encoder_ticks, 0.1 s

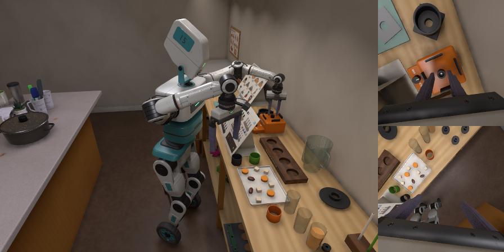R joints 145 52 -121 84 -60 109 -127, 430 -360 362, 0 0 -100, -42 -91 0, 128. L joints 112 54 -120 70 -74 84 -63, 533 441 132, 0 0 -100, 96 26 0, 42. Torso joints 389. Base. Camera 667 -1151 932, -39 76 -51, 90 44 -2
3702,2643,677,3007,1363,3286,601,128,3323,2663,686,2842,1205,3001,1330,42,389,0,0,2048

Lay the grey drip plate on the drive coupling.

3704,2643,677,3009,1364,3287,603,128,3374,2721,693,2905,1186,3044,1285,56,389,0,0,2048
